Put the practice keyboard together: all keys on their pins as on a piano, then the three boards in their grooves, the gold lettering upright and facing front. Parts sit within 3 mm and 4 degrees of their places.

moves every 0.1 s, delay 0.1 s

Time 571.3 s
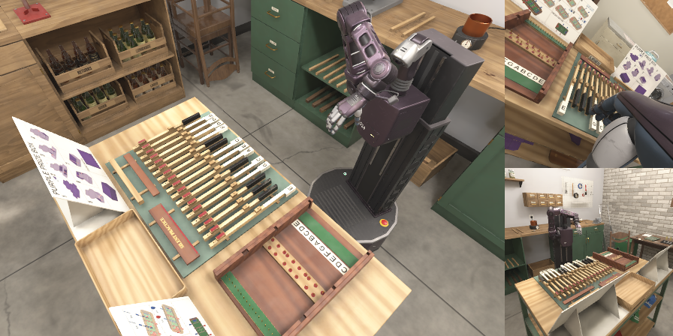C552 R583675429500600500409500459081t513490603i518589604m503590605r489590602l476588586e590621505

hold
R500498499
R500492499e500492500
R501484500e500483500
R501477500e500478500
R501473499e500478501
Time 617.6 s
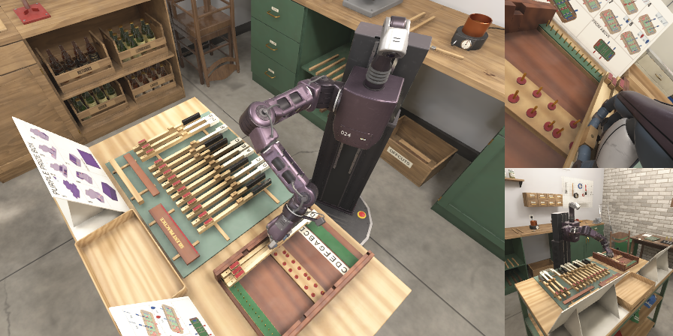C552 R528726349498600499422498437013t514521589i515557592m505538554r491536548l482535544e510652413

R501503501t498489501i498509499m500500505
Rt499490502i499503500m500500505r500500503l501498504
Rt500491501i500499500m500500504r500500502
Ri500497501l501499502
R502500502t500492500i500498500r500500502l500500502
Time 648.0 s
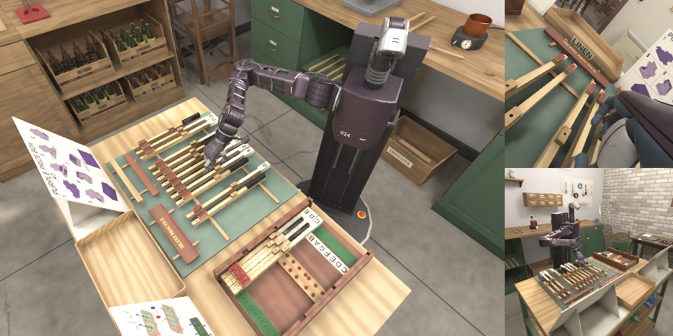C552 R469718426499600499424499435024t513514590i514564591m506536562r492534555l482532550e504677510

R468501543e519515520
R468500543
R467500543501501500500
R467500543
R468500542e505504504
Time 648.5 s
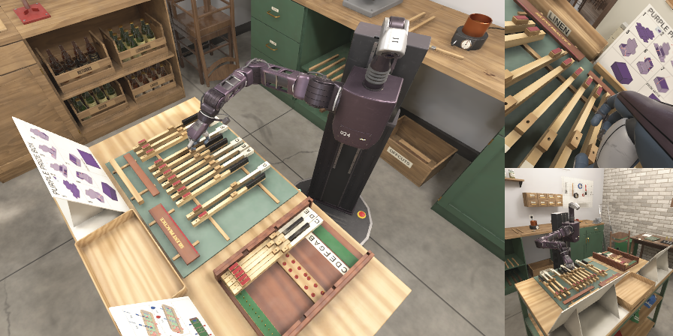C552 R449719452500600500423500436024t513514590i514564591m506536562r492534555l482532550e511681518

R468500543e502504501
R467500542e498500498
R468502541e493499494
R471507538e492500492
R477513531e492502491
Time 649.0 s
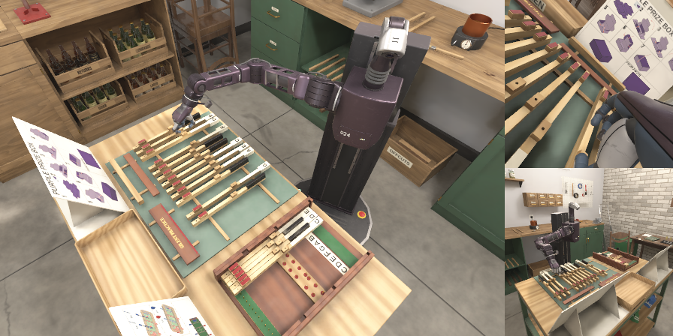C552 R434720473500600499423499436024t513514590i514564591m506536562r492534555l482532550e510682516

R486517518e494502493
R494516506
R500509501
hold
hold
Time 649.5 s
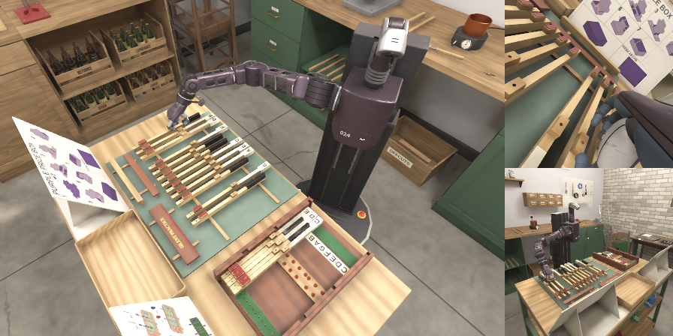C552 R428726480499600500423499436024t513514590i514564591m506536562r492534555l482532550e509682515

hold
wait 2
R501499498
R501499497
hold
hold
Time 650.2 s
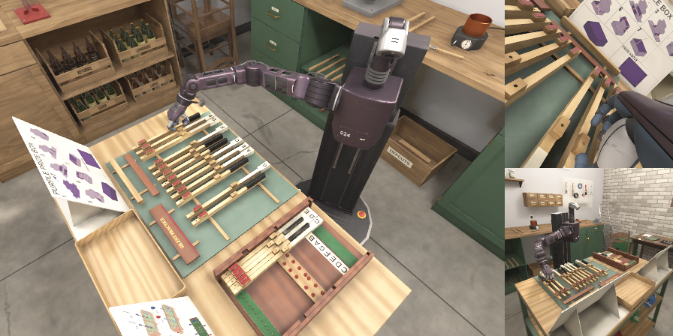C552 R428726480499600500423499436024t513514590i514564591m506536562r492534555l482532550e509682515

R500505500500500499500t501503500i500497500
R499510500t501504500i500495500
R500510500i500495500
R501507499t500503500i500495500
R501503499i501495500
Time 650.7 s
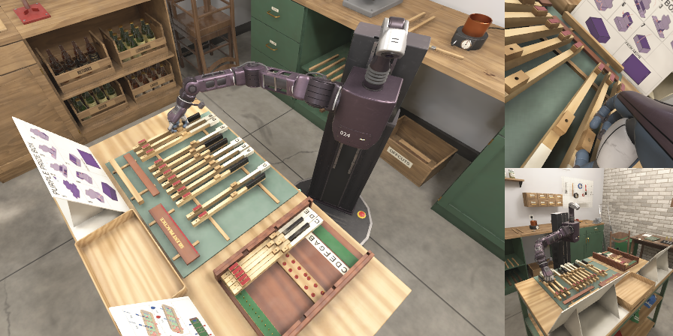C552 R428730480500600500423500436017t514518590i514559591m506536562r492534555l482532550e509683514

Rt500503500i500495500
Rt500503500i500495500
Rt501503500i501495500
Rt500500499i500499499l500500499
Rt500503499i501497498m500500498r500500498l500500498
Rm500500497l501500498
